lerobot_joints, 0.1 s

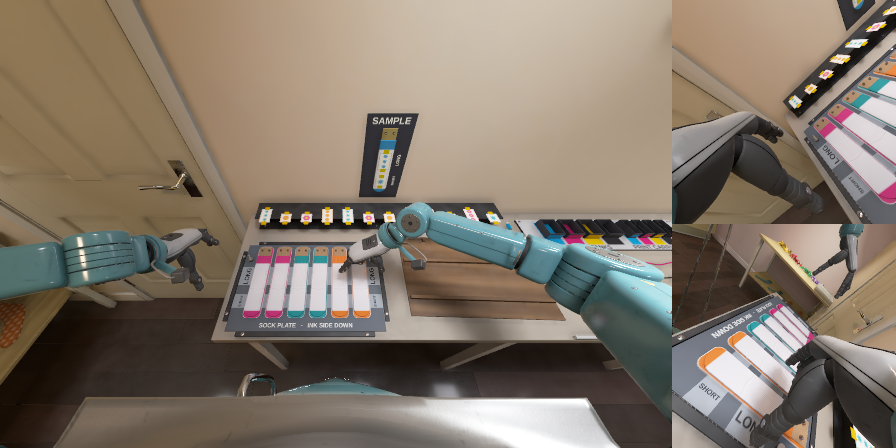R joints 57 33 -79 89 86 -52 -46, 418 -69 63, 0 0 -100, -1 100 0, 70, tips 15 -12 123, 15 102 125, 6 43 75. L joints 96 80 -122 135 31 -55 77, 379 311 162, 0 0 -100, -100 0 0, 96, tips 24 8 124, 22 -108 123, 4 -108 125. Torso joints 424. Base. Head 0 50. Camera 111 0 626, 64 0 -77, 0 -100 0
{"right_j1.pos": 56.8, "right_j2.pos": 33.1, "right_j3.pos": -78.9, "right_j4.pos": 88.7, "right_j5.pos": 86.1, "right_j6.pos": -51.7, "right_j7.pos": -46.2, "right_grip.pos": 73, "right_thumb_x.pos": 14.9, "right_thumb_y.pos": -12.0, "right_thumb_z.pos": 123.0, "right_index_x.pos": 15.2, "right_index_y.pos": 102.3, "right_index_z.pos": 124.8, "right_middle_x.pos": 5.8, "right_middle_y.pos": 43.3, "right_middle_z.pos": 74.7, "left_j1.pos": 96.4, "left_j2.pos": 79.6, "left_j3.pos": -121.9, "left_j4.pos": 134.7, "left_j5.pos": 30.7, "left_j6.pos": -55.2, "left_j7.pos": 77.3, "left_grip.pos": 100, "left_thumb_x.pos": 24.3, "left_thumb_y.pos": 8.0, "left_thumb_z.pos": 124.5, "left_index_x.pos": 21.5, "left_index_y.pos": -108.4, "left_index_z.pos": 123.2, "left_middle_x.pos": 4.1, "left_middle_y.pos": -108.1, "left_middle_z.pos": 125.3, "t1.pos": 423.9, "forward.pos": 0.0, "left.pos": 0.0, "turn_left.pos": 0.0, "pan.pos": 0.1, "tilt.pos": 50.0}

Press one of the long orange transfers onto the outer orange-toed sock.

{"right_j1.pos": 56.8, "right_j2.pos": 33.1, "right_j3.pos": -78.9, "right_j4.pos": 88.7, "right_j5.pos": 86.1, "right_j6.pos": -51.7, "right_j7.pos": -46.2, "right_grip.pos": 73, "right_thumb_x.pos": 15.1, "right_thumb_y.pos": -12.2, "right_thumb_z.pos": 123.3, "right_index_x.pos": 15.0, "right_index_y.pos": 105.3, "right_index_z.pos": 123.7, "right_middle_x.pos": 5.8, "right_middle_y.pos": 43.2, "right_middle_z.pos": 74.6, "left_j1.pos": 96.4, "left_j2.pos": 79.6, "left_j3.pos": -121.9, "left_j4.pos": 134.7, "left_j5.pos": 30.7, "left_j6.pos": -55.2, "left_j7.pos": 77.3, "left_grip.pos": 63, "left_thumb_x.pos": 75.4, "left_thumb_y.pos": -72.5, "left_thumb_z.pos": 93.4, "left_index_x.pos": 26.1, "left_index_y.pos": -139.2, "left_index_z.pos": 101.8, "left_middle_x.pos": 4.1, "left_middle_y.pos": -142.5, "left_middle_z.pos": 111.7, "t1.pos": 423.9, "forward.pos": 0.0, "left.pos": 0.0, "turn_left.pos": 0.0, "pan.pos": 0.0, "tilt.pos": 49.9}
